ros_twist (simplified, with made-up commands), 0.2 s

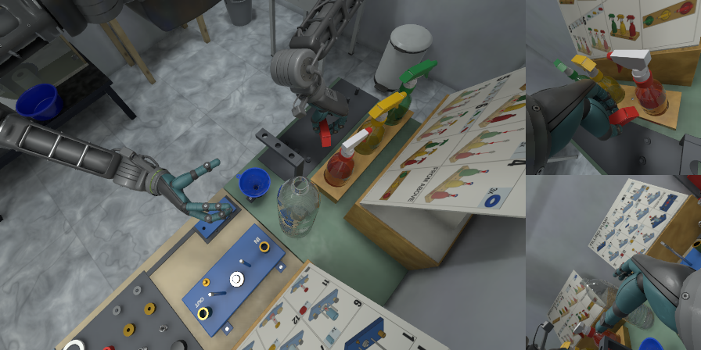R 456 -341 232, 52 86 4, 86 -52 0, 95, tips 15 -8 124, 21 101 126, 4 102 125, -13 102 121. L 512 -28 142, -6 -7 -100, -67 -74 9, 18, tips 15 -28 124, 24 -62 125, 7 -62 125, -10 -41 57. Base. Camera 693 -392 710, -34 24 -91, 73 68 -9

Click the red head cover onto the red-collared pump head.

right_twist: {linear: {x: 0.000, y: 0.000, z: 0.000}, angular: {x: 0.00, y: 0.00, z: 0.00}}
right_gripper: {position: 0.094}
right_thumb: {thumb_x: 0.000, thumb_y: 0.000, thumb_z: 0.000}
right_index: {index_x: 0.000, index_y: 0.000, index_z: 0.000}
right_middle: {middle_x: 0.000, middle_y: 0.000, middle_z: 0.000}
right_ring: {ring_x: 0.000, ring_y: 0.000, ring_z: 0.000}
left_twist: {linear: {x: 0.084, y: -0.045, z: 0.204}, angular: {x: 0.02, y: -0.04, z: -1.43}}
left_gripper: {position: 0.004}
left_thumb: {thumb_x: 0.000, thumb_y: 0.000, thumb_z: 0.000}
left_index: {index_x: 0.000, index_y: 0.000, index_z: 0.000}
left_middle: {middle_x: 0.000, middle_y: 0.000, middle_z: 0.000}
left_ring: {ring_x: 0.000, ring_y: -0.005, ring_z: -0.005}
cmd_vel: {linear: {x: 0.000, y: 0.000}, angular: {z: 0.00}}
